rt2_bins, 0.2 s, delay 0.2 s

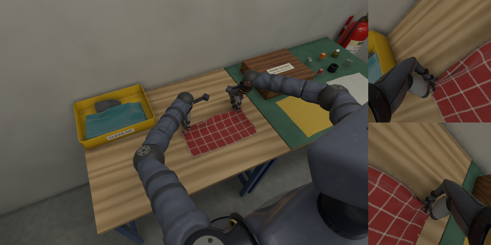R 619 -257 30, -37 0 -93, 93 0 -37, 0, tips 15 28 124, 23 44 123, 7 44 123, -10 43 56, -22 41 51. L 620 27 30, -37 0 -93, -93 0 37, 0, tips 16 -28 123, 22 -42 123, 5 -41 122, -10 -43 56, -22 -42 51. Base. Camera 79 267 875, 54 -23 -81, -41 -91 -1

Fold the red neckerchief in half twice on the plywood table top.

0 128 128 128 128 128 128 220 127 119 131 130 142 131 129 144 130 128 127 133 128 127 133 128 128 128 128 128 128 216 127 133 130 130 113 130 129 113 130 129 130 134 129 130 133 128 128 128
